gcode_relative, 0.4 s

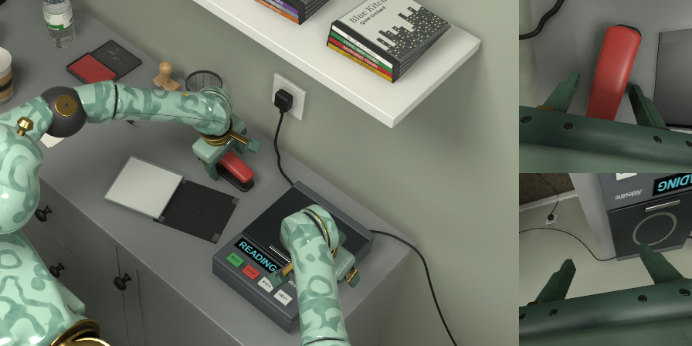R 564 -323 977, 43 1 -90, 0 100 1, 92. L 702 50 826, 25 0 -97, -97 2 -25, 72. Camera -191 -728 2258, 50 38 -78, 66 -75 5

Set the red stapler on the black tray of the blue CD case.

T1 G91 G1 X-0.9 Y-2.9 Z2.3 A-0.3 B-0.1 C0.1 S110.0
T2 G91 G1 X0.7 Y0.2 Z-1.5 A-0.1 B-0.2 C0.0 S72.0
